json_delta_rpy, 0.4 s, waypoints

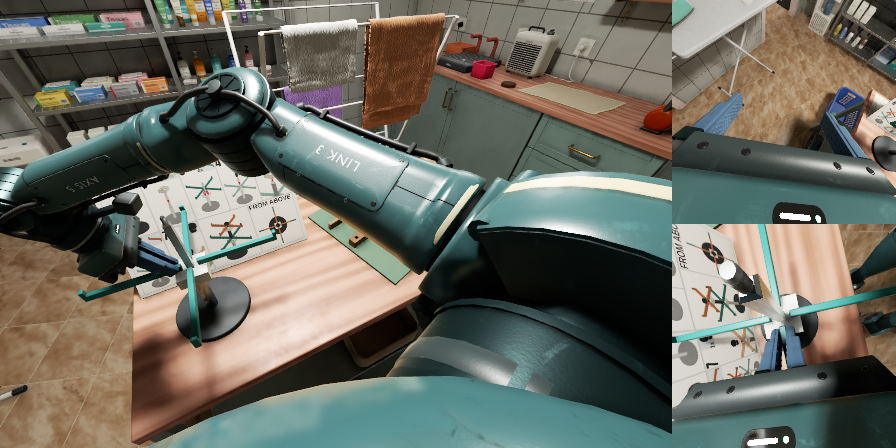R 509 -49 167, -14 -45 -88, -95 32 -1, 8. L 374 445 328, 76 14 -63, 18 -98 0, 110. Base. Head -43 44. Camera 88 -56 554, 53 -50 -69, -69 -73 0

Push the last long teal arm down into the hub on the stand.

{"right": {"position": {"x": 0.8, "y": -0.8, "z": 0.0}, "rotation": {"roll": 0.4, "pitch": 0.4, "yaw": 0.0}, "grip": 0.18}, "left": {"position": {"x": 0.6, "y": -0.3, "z": -0.4}}, "base": {"forward": 0.1, "left": 0.0, "turn_left": 0.0}}
